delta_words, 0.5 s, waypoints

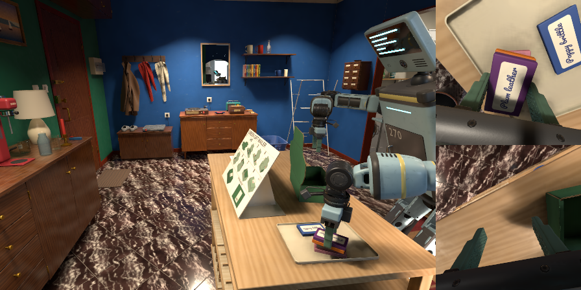R 541 381 1257, 0 100 0, -12 0 -99, 70. L 341 477 622, 0 100 0, 59 -1 80, 54. Base. Camera 1351, 0 28 96, 100 1 0

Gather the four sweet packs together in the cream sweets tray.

R right 0 L right 27 up 3 ccw 16 close 9
